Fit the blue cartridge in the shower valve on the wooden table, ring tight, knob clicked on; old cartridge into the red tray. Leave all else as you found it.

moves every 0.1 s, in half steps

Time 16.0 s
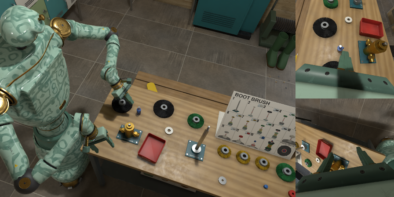C555 R466767361537592486408534479072e401731314 L494777436557576468451500413000e459729526

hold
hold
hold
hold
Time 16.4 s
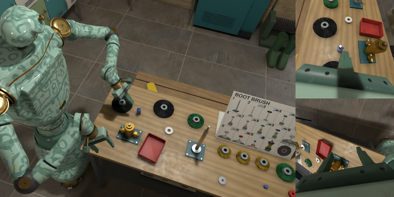C555 R466767361537592486408534479072e401731314 L494777436557576468451500413000e459729526

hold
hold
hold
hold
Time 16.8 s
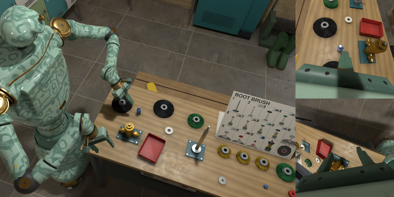C555 R466767361537592486408534479072e401731314 L494777436557576468451500413000e459729526

L503510545500492500540
L509520592500484500540
L508524611500480500540
L509524609500480500532
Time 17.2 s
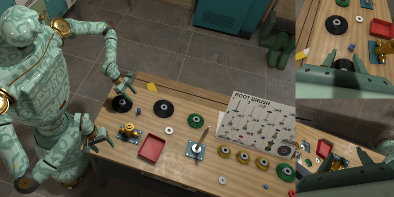C555 R466767361537592486408534479072e401731314 L495780449559576473458500409052e452726537

L510524608500480500500
L510524608500480500500
L509524609500480500500
L508524611500480500500
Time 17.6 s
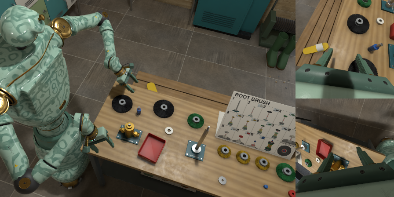C555 R466767361537592486408534479072e400731314 L498786475563576483474500403072e443718549

L508524611502480501500
L509524609502480501500
L509524609500482500500
L509522609500482500500
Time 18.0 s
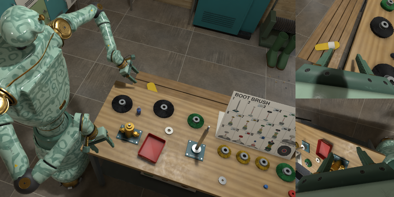C555 R466767361537592486408534479072e400731314 L500791498564576492488500401072e435709556

L509522609500480500500
L507522601500480500500
L503512564
L502502523503496499500
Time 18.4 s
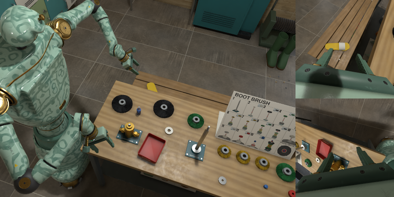C555 R466767361537592486408534479072e401731314 L501796517564577499500499400072e431704559

hold
hold
hold
hold
hold
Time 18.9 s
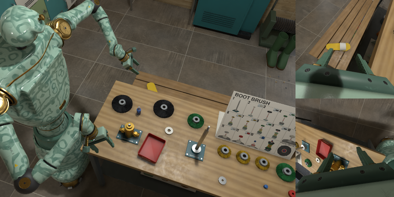C555 R466767361537592486408534479072e401731314 L501796518564577501500500400072e431705559

L499500497
hold
hold
hold
L476512532499504504500
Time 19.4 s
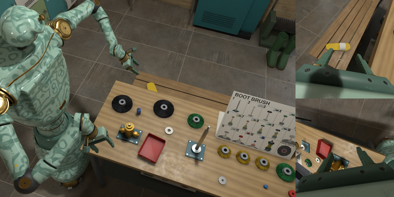C555 R466767361537592486408534479072e401731314 L501796518564577501500500400072e431705558

L452528564500506507500
L441534578500508507500
L441536578502508508500
L443540575501510510500
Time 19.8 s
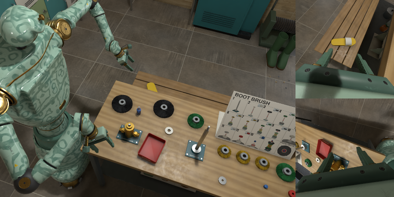C555 R466766361537592486408534479072e401731314 L490803533560580498495501400072e427699561

L447546573501510510528
L449554569501508510500
L452562562501508510500
L456572555502510511500
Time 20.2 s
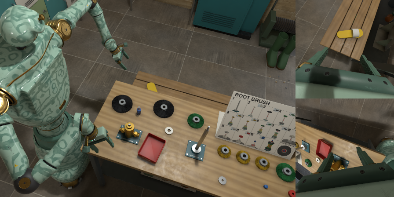C555 R466766361537592486408534479072e400731314 L481813546554584494489500401100e426700561

L461578548503510509500
L464584543502508508500
L469586539501508510500
L470588538501508510500e513582473
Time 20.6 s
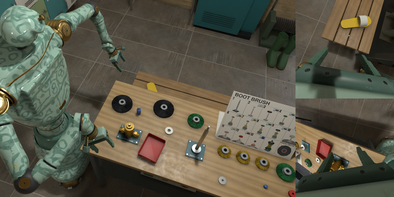C555 R466766361537592486408534479072e401731314 L472832557547588491482500402100e428714558

L472584534502508508500e516580465
L487550520e509552475
L496516507
L499500502502500501500
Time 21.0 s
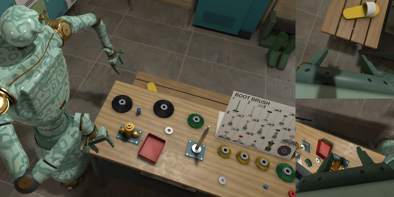C555 R466766361537592486408534479072e400731314 L468844562543590490478500402100e430725553

hold
hold
R507452512512478489500 L514460483499496494460
R513406523526458479500 L528418466499490490460
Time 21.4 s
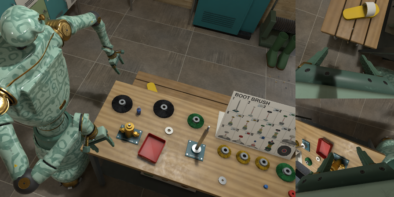C555 R466766362538592488409535478072e399730312 L468844561543590491478500402100e429722555

R513384528529448474500 L532398459498488489460
R513386528529448474500 L532402456498490489470
R513384530532446473500e476490482 L537404452499492487500
R512384529532446473500e487496491 L537408448498492489500
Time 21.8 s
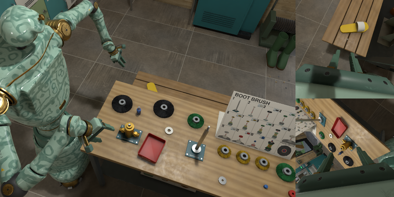C555 R470739369552580529433559456072e393725307 L476820552552585494487501401030e427704560

R510382528532448473500e499496497 L538410443499492490500
R508380527532448473500e513496506 L541414438498492492500
R506380528532448473500e527498513 L541422434498492492500
R505388525531450475500 L545426432498494492500
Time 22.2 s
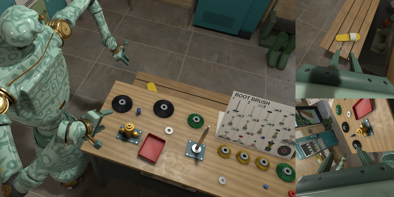C555 R471717374548563561460578452072e396724308 L483804541557582496493501400030e424694562

R503428514520468484500 L546430427497494493500
R501470506 L545432424499494494500
R499494502502498497500 L542436422499496494500
L540442418
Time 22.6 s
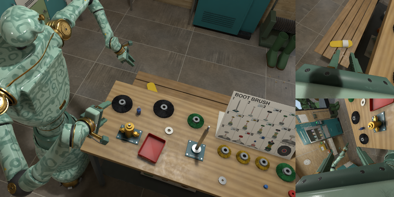C555 R472705377540550576477586455072e400724309 L494788523562579499497501400030e425693561

L540448414
L539452408500502500500
L535458403500504500500
L532464401500506500500
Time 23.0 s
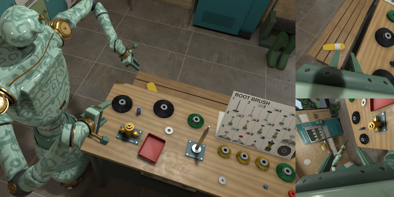C555 R472705377541550577477587456072e400724310 L503777504562579498496501400030e432702559

L529472399501508503500
L527476398501510506500e558564452
L525480397501510506500e564556444
L525482394501512506500
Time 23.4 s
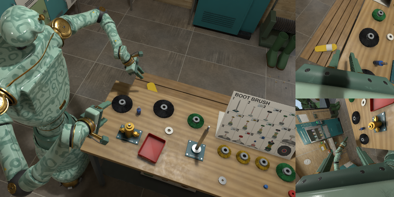C555 R472705377541550576477587456072e400724309 L509772482559581494489501401030e444716549

L523482393501512506500
L524480396501512506500
L522482395501512506500
L522482395501512506500
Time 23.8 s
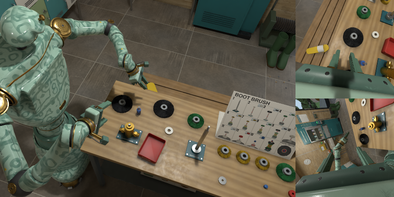C555 R472705377541550576477587456072e400724309 L514768459554583490480502402030e457725532

L523480393501512506500
L524480396501512506500
L524482396501512506500
L522482395499512504500
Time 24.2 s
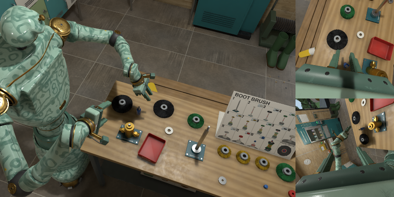C555 R472705377541550576477587456072e400724309 L520765436549586487471502404030e468726511

L522480395499512504500
L523480397501512506500
L523480397501512506500
L523482397499512504500
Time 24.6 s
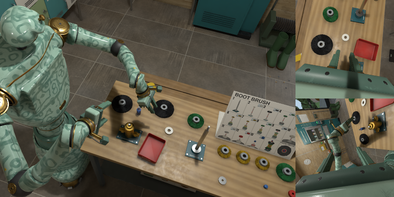C555 R472705377541550576477587456072e400724309 L525761413544588484462501407030e473723489

L523482397499512504500
L521482403499510504500
L514488440499506502500
L504494479
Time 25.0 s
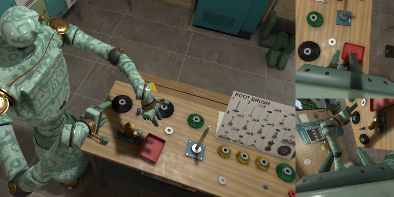C555 R472705376541550577477587456072e400724309 L529757394539590481456501410030e473717468

L501498503498500499500
hold
L501502503
R500508500e499504497 L502510501e500512500
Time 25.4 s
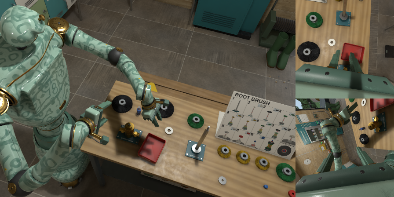C555 R472705377541550577477587456072e400724309 L529757394539590481456500410030e473717468

R502524501501500503500e498516492 L502524501e503530499
R502540501e501530488 L500540500e507548500
R501550498e499542487 L501552498499500502500e509558501
R500552500e499544487 L501554498e511558502
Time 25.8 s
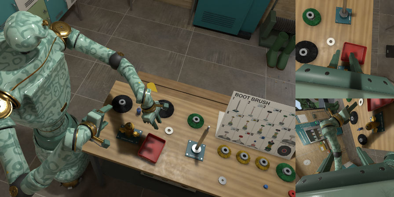C555 R473713376540550577476586456072e400730308 L529766394539590480455500410030e474727468

R499546502e501542488 L499548502500500500500e512554503
R499540502e504540491 L499540502e512550503
R498538499e504538491 L500536500e512548503
R498538499e505538489 L500538500e512548503
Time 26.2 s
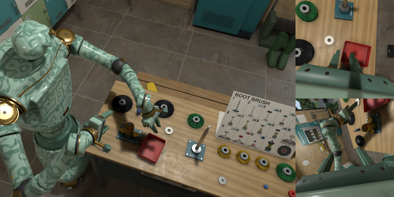C555 R473723376540550577476586456072e400739305 L529776394539590480456500410030e476738469

R497540501e505538489 L499540502e514548504
R498538503e505538489 L499538502e514546504
R496534502e505534489 L499532502e517544504
R496524502e509528487 L498522499e518538505
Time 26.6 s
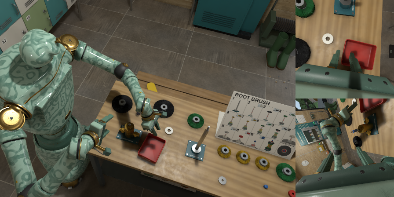C555 R472731377540550577476586456072e401747303 L529784395539590480456500410030e479748471

R496510502e507514490 Le513522502
R497500501499500497500 L500498500501500498500
hold
R497500501500500500500
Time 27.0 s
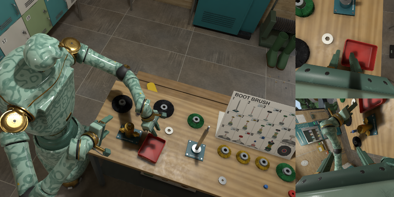C555 R472732377541550576477587456072e402748302 L529784394540590481456500410030e481750471

hold
hold
L503516499
L509534497
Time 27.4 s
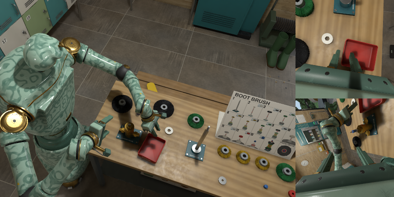C555 R472732377541550576477587456072e402748302 L530786394539590481455500411030e481751471

L516546494
L517544492
L514544493
L513544494
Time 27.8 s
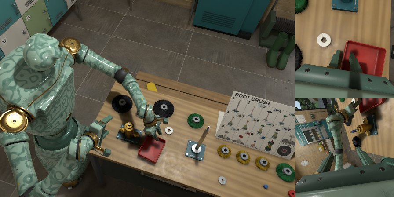C555 R472732377541550576476587456072e402748302 L533796393539590481456500410030e479754468

L509536497
L506524499497500501500
L500510500
hold
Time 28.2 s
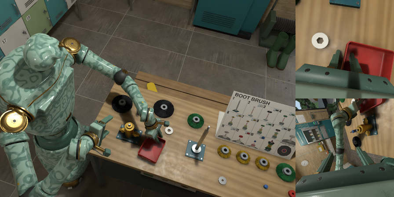C555 R472732377541550576477587456072e402748302 L535802392539590480456499410030e478755466

hold
L499500502500500500470
hold
hold
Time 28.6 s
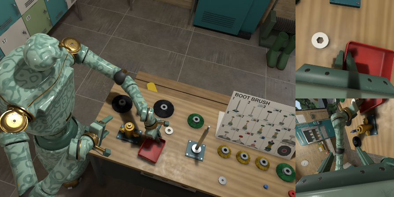C555 R472732377541550576477587456072e402748302 L535802392539590480456499410012e478756467

L500498500
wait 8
L497498501
hold
L499498502
